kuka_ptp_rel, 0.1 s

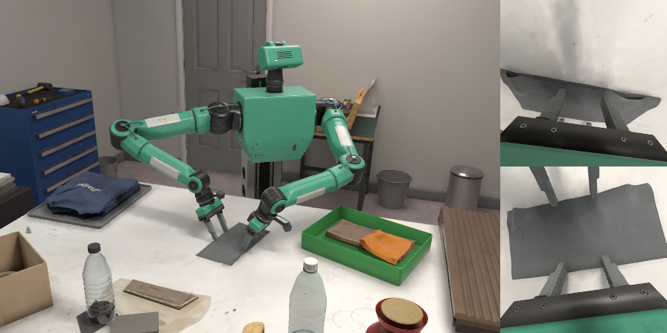R joints 61 83 -91 131 -117 43 9, 421 -318 827, 31 33 -89, 72 -70 -1, 62. L joints 71 -6 -89 66 -84 73 -66, 512 -225 828, -31 -32 -89, 72 -69 0, 62. Torso joints 622. Base. Camera 1968 -614 1687, -90 24 -35, 25 97 2

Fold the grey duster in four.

R: PTP_REL {A1 -0.16, A2 -0.22, A3 -0.06, A4 -0.15, A5 -0.29, A6 -0.10, A7 0.19}
L: PTP_REL {A1 -0.13, A2 -0.07, A3 -0.09, A4 -0.10, A5 -0.07, A6 -0.11, A7 -0.04}
